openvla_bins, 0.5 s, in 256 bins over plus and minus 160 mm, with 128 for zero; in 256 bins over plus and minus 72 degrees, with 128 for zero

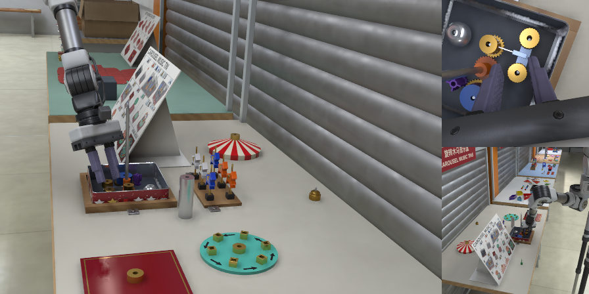R -258 66 1205, 27 96 0, -66 19 -73, 31. Base. Camera 509, 7 -95 -31

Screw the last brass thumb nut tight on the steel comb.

129 127 128 135 41 99 72 128 128 128
